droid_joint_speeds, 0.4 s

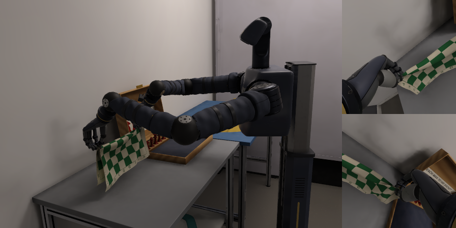R joints 84 17 -80 91 46 -101 90, 601 -45 203, 0 -1 -100, 92 -40 1, 0, tips 17 44 122, 22 58 126, 4 56 124, -13 52 122, -27 53 109. L joints 77 35 -63 69 68 -66 6, 711 209 205, 2 -1 -100, -91 41 -2, 0, tips 16 -45 123, 21 -57 126, 4 -54 124, -12 -51 122, -28 -52 109. Torso joints 684. Base. Camera 274 1291 608, 12 -96 -24, -99 -12 -4

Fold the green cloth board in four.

[0.00, -0.19, 0.00, -0.21, -0.03, 0.10, -0.11, 1.00, 0.000, 0.000, 0.000, 0.000, 0.000, 0.000, 0.000, 0.000, 0.000, 0.000, 0.000, 0.000, 0.000, 0.000, 0.000, -0.04, 0.17, 0.05, 0.06, 0.01, -0.01, 0.01, 1.00, 0.000, 0.000, 0.000, 0.000, 0.000, 0.000, 0.000, 0.000, 0.000, 0.000, 0.000, 0.000, 0.000, 0.000, 0.000, 0.000, -0.015, 0.000, -0.159]
